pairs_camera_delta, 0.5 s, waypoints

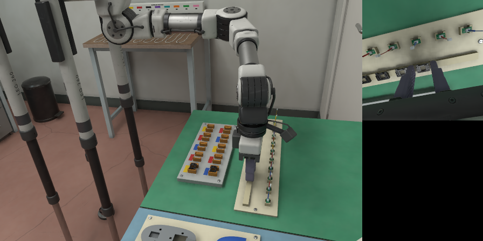R 177 129 789, 9 86 50, -29 50 -82, 29. Base. Camera 1346, -8 -86 -50

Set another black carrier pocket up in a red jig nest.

position x=+0 y=+0 z=+0 grip=-13 | base forward=+0 left=+0 turn_left=+0.0
